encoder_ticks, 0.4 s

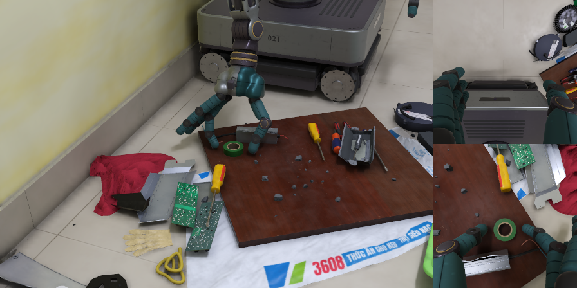R joints 105 117 26 45 -13 -24 62, 23 -726 51, 4 -47 -88, -100 -8 0, 93, tips 0 -62 232, 37 164 206, 0 59 235, -37 164 207. L joints -8 96 0 96 67 -22 33, 449 -46 338, 0 0 -100, 0 -100 0, 202, tips 0 120 232, 37 -117 234, 0 -117 234, -37 -117 234. Torso joints 22. Camera 573 -2116 963, -34 78 -52, 92 39 -3
3246,3376,2345,2558,1904,1770,2754,93,0,-62,232,37,164,206,0,59,235,-37,164,207,1956,3136,2053,3143,2812,1797,2424,202,0,120,232,37,-117,234,0,-117,234,-37,-117,234,22

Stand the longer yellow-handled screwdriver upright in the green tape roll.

3243,3385,2347,2543,1902,1773,2756,87,0,-58,232,37,164,206,0,55,234,-37,164,207,1955,3136,2052,3143,2813,1798,2423,202,0,120,232,37,-117,234,0,-117,234,-37,-117,234,22
